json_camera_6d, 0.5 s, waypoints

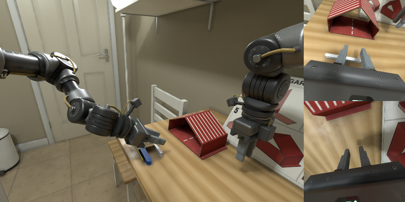R 268 155 439, -1 93 38, 88 -17 44, 26. L 25 130 529, 80 36 49, 38 33 -86, 35. Camera 374, 1 -93 -37
{"right": {"position": [0.268, 0.155, 0.439], "rotation": [-0.476, -0.335, 0.813, 0.880, -0.175, 0.442], "gripper": 0.026}, "left": {"position": [0.025, 0.130, 0.529], "rotation": [0.468, -0.875, -0.127, 0.381, 0.329, -0.864], "gripper": 0.035}}

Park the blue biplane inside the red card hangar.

{"right": {"position": [0.269, 0.156, 0.439], "rotation": [-0.475, -0.334, 0.814, 0.880, -0.172, 0.443], "gripper": 0.026}, "left": {"position": [-0.013, 0.130, 0.539], "rotation": [0.438, -0.884, -0.160, 0.393, 0.348, -0.851], "gripper": 0.035}}
